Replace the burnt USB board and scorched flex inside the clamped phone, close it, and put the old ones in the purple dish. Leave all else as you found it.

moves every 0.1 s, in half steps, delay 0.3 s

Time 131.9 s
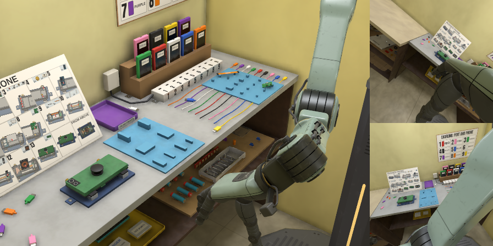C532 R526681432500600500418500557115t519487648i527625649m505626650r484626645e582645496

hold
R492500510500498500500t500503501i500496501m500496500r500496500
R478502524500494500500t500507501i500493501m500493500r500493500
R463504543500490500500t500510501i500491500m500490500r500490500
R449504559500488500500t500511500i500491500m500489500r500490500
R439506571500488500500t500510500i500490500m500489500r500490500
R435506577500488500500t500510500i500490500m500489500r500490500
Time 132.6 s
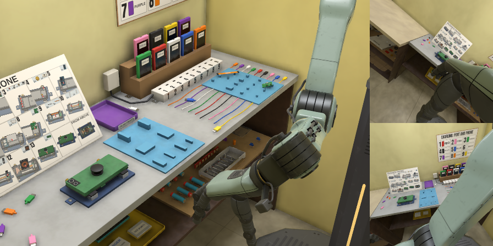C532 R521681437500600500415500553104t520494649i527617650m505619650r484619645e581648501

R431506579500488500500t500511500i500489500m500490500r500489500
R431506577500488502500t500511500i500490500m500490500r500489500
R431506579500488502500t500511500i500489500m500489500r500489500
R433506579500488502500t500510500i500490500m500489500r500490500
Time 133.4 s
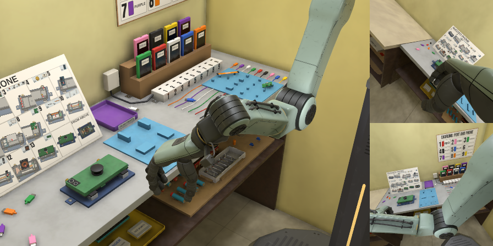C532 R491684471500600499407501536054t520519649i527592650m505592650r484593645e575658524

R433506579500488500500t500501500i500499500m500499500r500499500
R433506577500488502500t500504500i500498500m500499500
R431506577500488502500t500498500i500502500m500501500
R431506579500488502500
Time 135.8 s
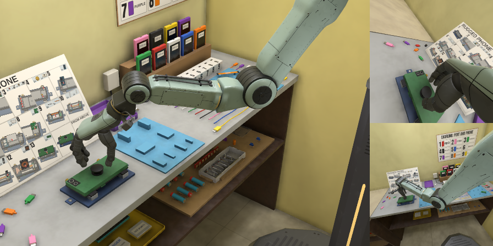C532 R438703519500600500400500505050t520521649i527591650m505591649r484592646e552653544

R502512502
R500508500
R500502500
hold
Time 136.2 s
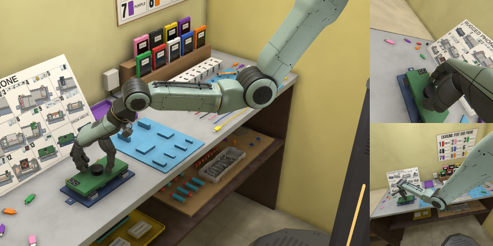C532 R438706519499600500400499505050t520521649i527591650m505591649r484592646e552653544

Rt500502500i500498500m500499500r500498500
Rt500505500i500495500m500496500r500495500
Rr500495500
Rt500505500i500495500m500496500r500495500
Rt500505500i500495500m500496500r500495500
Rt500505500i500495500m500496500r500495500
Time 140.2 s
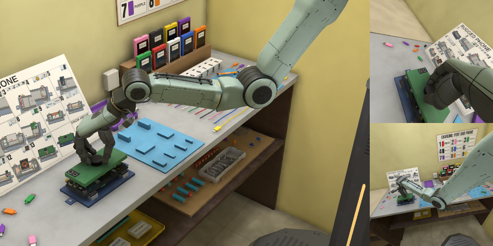C532 R440699523500600500400500504026t520532649i529577650m505577650r484571646e554654546

R529506600
R531506602
R531504600
R531504600
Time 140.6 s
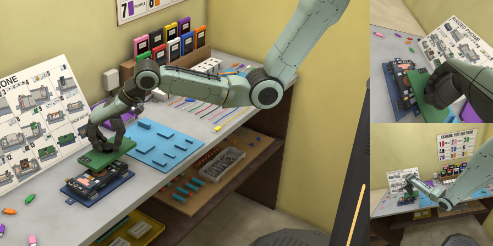C532 R446700543499600500400499505026t520532649i529577650m505577650r484571646e561659554

R529504600
R529506600
R531512596
R527522584
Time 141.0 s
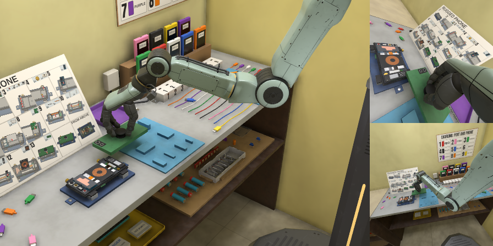C532 R453701565499600500400499505026t520532649i529577650m505577650r484571646e568662561

R519532564
R510536534502502500500
R504530510t503533489i498480493m500489495
R500516500t501512497i499493498m500496498
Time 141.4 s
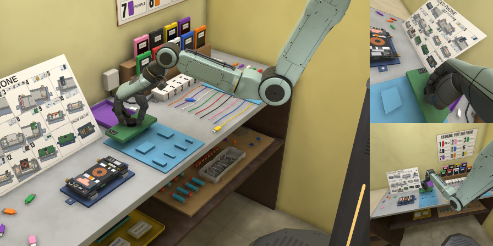C532 R459706584499600500400499505026t520532649i529577650m505577650r484571646e572663566

R500502498t500499500i500501500m500501500
R500496500r500501500
R500490500i500501500r500502500
R500480500t500500499i500501500m500501500
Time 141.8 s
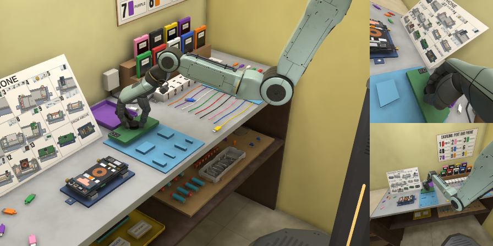C532 R459709585499600500400499506028t520531649i529578650m505578650r484571646e572663566

R500476498t500498500i500503500m500503500r500504500
R498474498t500496500i500506500m500507500r500509500
R498478500t500493500i499510499m500511499r500515500
R500488500t500493500i499510500m500510500r500515500
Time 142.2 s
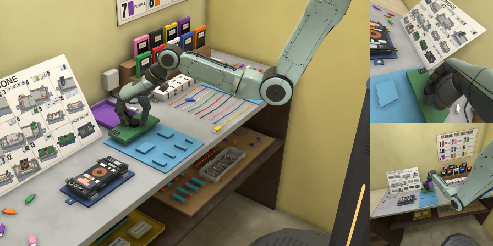C532 R459705585499600500400499506032t520528648i529580650m505579650r484574646e572663566

Ri499506500m500506500
Rt500498500i499502500
hold
hold
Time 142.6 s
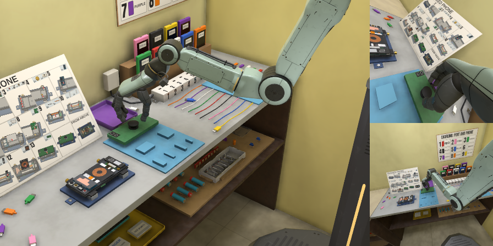C532 R459702585499600500400499506051t519521649i528591650m505591650r484590646e572663567

Rt500497501i499505501m500495498r500499499
Rt500487502i497516502m501477485r500483493
Rt500475501i495526500m502467466r501462471
Rt500472498i494525498m502470448r502460448
Rt500480497i495517497m502484462r500478451
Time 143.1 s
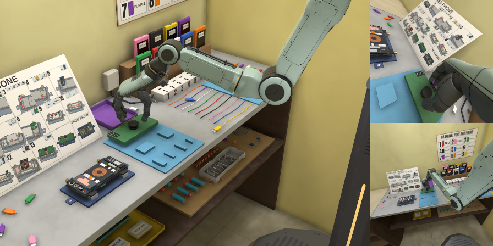C532 R459702585499600500400499506053t519519649i527594651m505588648r484590645e572663567

Rr501494467
Rm500499493r501501487
Rm500500494r501500493
Rt500501500i500498500
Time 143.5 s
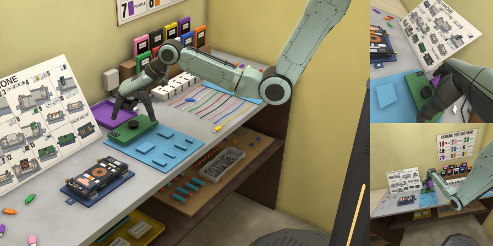C532 R459702585499600500400499506081t519488648i520624649m508552595r486548587e572663567

R496500492500498500500t500505501i500495501
R494500482500494500500t500508501i500493501
R490502472500488500500t500510501i500494500
R488502464500484500500t500510500i500496498
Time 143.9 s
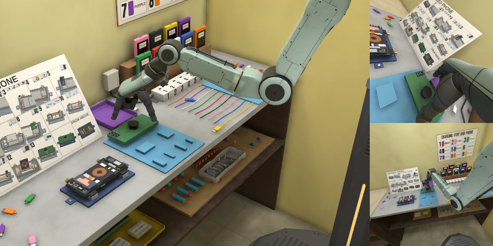C532 R459702585499600500400499506079t519488648i519620650m508552590r487548580e572663567

R485502456498482500500t500510500
R481504450498480500500t500510500
R479502446500480502500t500509499i500498499
R479504442500482502500t500510493i500493500
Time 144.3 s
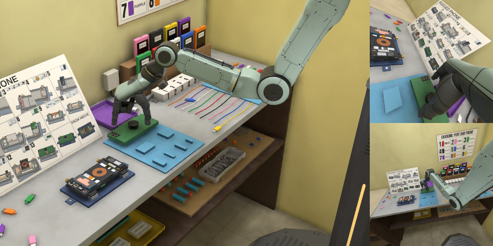C532 R456703576499600500400499494059t520502649i520608651m508552590r487548580e569662565

R479504442498482500500t501511486i500490496
R479502440498482500500t502510484i500489490
R477502440498482502500t501506488i501490485
R479504442500482502500t501506493i502491485
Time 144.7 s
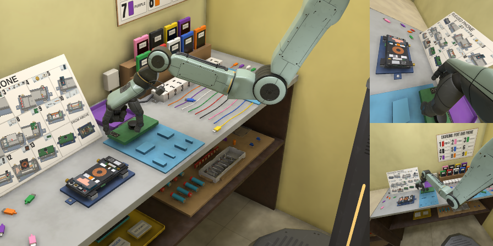C532 R451704564499600500402499479041t520516642i520602649m508552590r487548580e565660563

R479504440500482500500t501507497i502492491
R479504440498482500500t501507498i502491496
R477502442498480502500i500497499
R479504440498480502500t500504500i500496500
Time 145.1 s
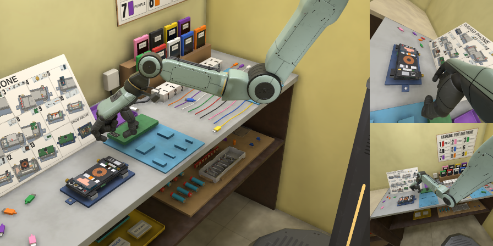C532 R447705550499600500406499465026t522525629i522588631m508552590r487548580e559658561

R479502442500482502500t500498499i501495499
R479502440500482500500t500505498i502487496m500500497r500500497
R479502442498482500500t500499500i500499500m500501500r500501500
R479504442498482502500t500501500i500500501r500500501
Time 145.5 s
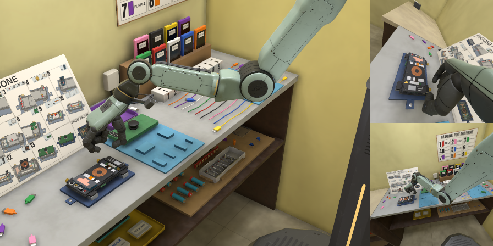C532 R442706537498600499412498452017t522530629i523582630m508552590r487548580e553654557

R479504442498482502500t500500501i499506502
R479502442498482502500m500500501
R481502446498482500500
R481504450500482500500
